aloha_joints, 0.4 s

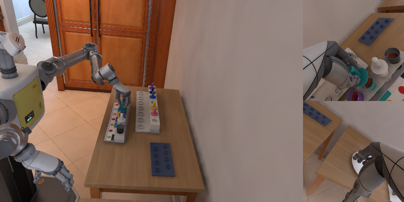R joints -15 89 38 130 -97 78 -143, 406 -388 226, 0 0 -100, 100 0 0, 104, tips 9 -10 133, 25 112 135, 7 113 135, -11 113 131. L joints 61 84 -63 141 53 -63 69, 549 250 166, 2 -4 -100, -97 23 -3, 7, tips 17 -39 134, 26 -64 136, 6 -60 134, -11 -47 60. Torso joints 706. Base. Camera 728 -884 908, 0 86 -52, 99 6 10
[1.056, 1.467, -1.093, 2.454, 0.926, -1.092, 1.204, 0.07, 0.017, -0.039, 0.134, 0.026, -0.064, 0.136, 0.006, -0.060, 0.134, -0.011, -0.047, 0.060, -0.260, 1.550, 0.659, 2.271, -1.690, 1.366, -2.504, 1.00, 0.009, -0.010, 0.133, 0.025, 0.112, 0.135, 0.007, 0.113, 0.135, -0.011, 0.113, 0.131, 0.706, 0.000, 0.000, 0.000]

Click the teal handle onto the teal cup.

[0.996, 1.440, -1.148, 2.441, 0.802, -1.057, 1.238, 0.00, 0.017, -0.048, 0.131, 0.024, -0.055, 0.133, 0.006, -0.058, 0.133, -0.011, -0.046, 0.061, -0.258, 1.552, 0.660, 2.270, -1.687, 1.368, -2.504, 1.00, 0.009, -0.010, 0.133, 0.025, 0.112, 0.135, 0.007, 0.113, 0.135, -0.011, 0.113, 0.131, 0.705, 0.000, 0.000, 0.000]
